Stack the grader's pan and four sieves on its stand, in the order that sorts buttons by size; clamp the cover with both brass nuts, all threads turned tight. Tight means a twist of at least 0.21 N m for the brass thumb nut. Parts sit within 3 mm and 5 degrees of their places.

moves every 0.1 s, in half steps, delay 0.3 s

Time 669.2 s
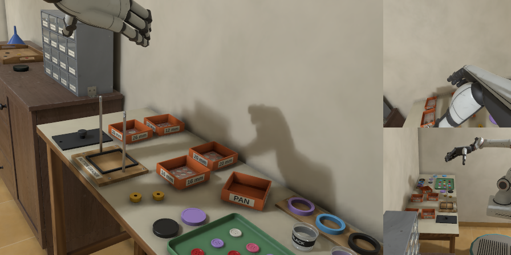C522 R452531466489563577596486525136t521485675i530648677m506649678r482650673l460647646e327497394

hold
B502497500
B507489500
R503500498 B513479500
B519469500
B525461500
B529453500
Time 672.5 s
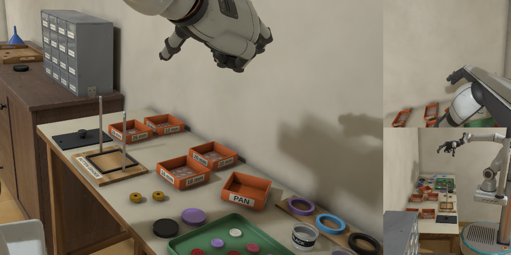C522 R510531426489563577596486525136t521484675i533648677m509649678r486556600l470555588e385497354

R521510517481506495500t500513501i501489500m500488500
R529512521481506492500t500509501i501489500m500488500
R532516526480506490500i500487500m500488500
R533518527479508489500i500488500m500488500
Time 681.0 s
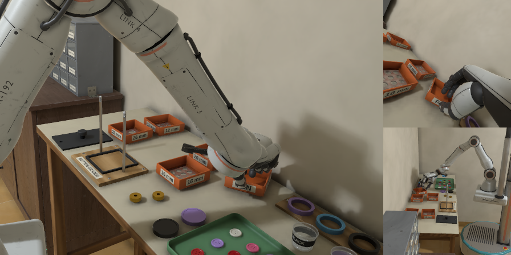C522 R546619465518591538538458582021t522545677i534588678m509588678r486557594l470556585e462502378

hold
R499498498
Rt500503500i500497500m500498500
R499500498t500506500i500495500m500495500
Ri500495500
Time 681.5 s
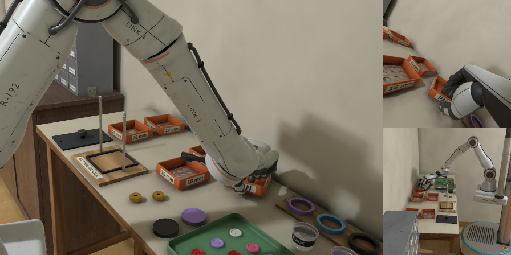C522 R546624465519590538538457582021t522545677i534588678m509588678r486557594l470556585e464504379

Rt500505500i500495500m500495500
R499498498t500505500i500495500m500495500
Rt500505500i500494500m500495500
Rt499505500i500494500m500495500
Rt499500500i500494500m500500499
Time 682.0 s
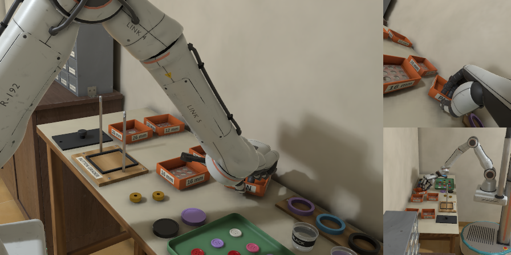C522 R546624465519590538538457582010t522551677i534583678m509583678r486557594l470556585e464504379

Rt500505498i499497499m500498499r500500499l501500499
Rt501511495i498496497m500495497r500500496l501500496
R498496497t502517494i498495497m499493497
R496478498500500500500t502515495i498494497r500500496l501501496
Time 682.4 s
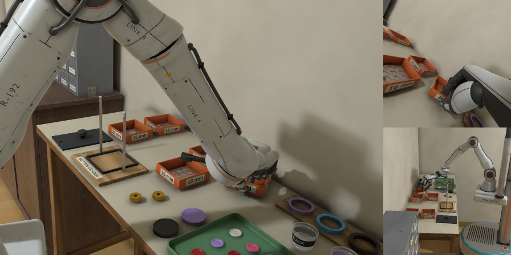C522 R546624465519590538538457582003t521554677i535577679m509580678r486557594l470556585e464504379

R490456500r500500496l501501496
R472434503498504501500m500493497r500500496
R452422506497506502500t502513496r499500496l500501497
R430428511495508504500i499492497r499501496l500501497
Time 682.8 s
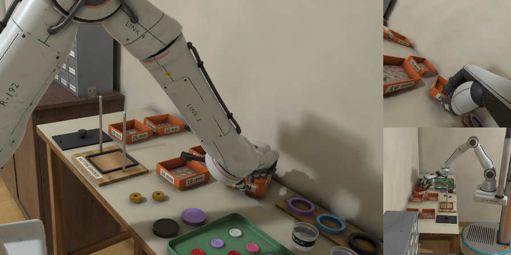C522 R546622465519590538538457582001t521556676i534578678m508579678r486557590l470556581e463504379

R413440514494508505500
R404446516492510506500r500501496l500501497
R405450515492512506500
R404450516494512505500
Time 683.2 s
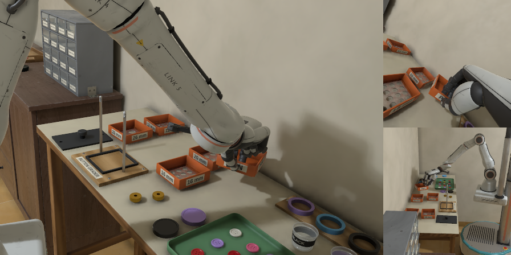C522 R536608466519592536542460581000t522556676i533578678m509579677r486557585l470558576e448496374

R407450516494512502500i498493498r500502498l500501498
R431462512496510501500
R454478510497506502500
R467486510498504501500r499502499
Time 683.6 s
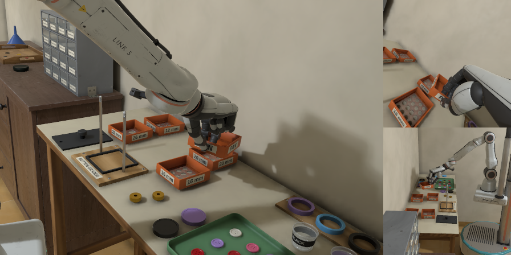C522 R515597470518594529551466579000t522556676i534577678m509579677r486558581l469559573e428490364

R470484510500504500500
R468484507498504501500
R459480512497506500500
R440468523497508500500
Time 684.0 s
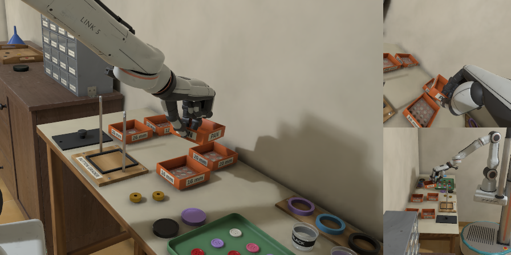C522 R504590472520595525556468576000t522556676i533577678m509578677r486560580l469560572e420490357

R425458530499510498500
R411454528499514496500
R404452523499514496500
R400452514502512496500
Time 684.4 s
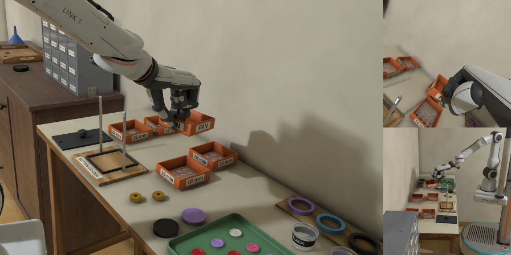C522 R494585476521595523560469573000t522556676i533577678m509578677r486561579l469560572e418490353

R398454505503512498500
R399454497506512498500
R401456493507512500500
R402470497508510501500
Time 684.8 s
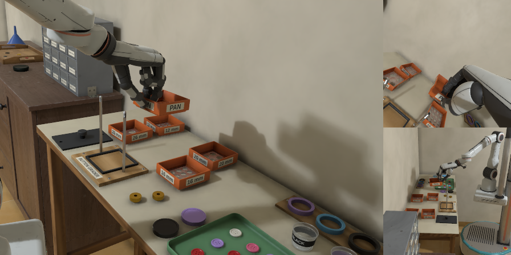C522 R476576480526594521566466567000t522556676i533577678m509578677r486561579l469560572e419491346

R408496505507508502500
R432542507501506502500
R459582506496506501500
R484606502
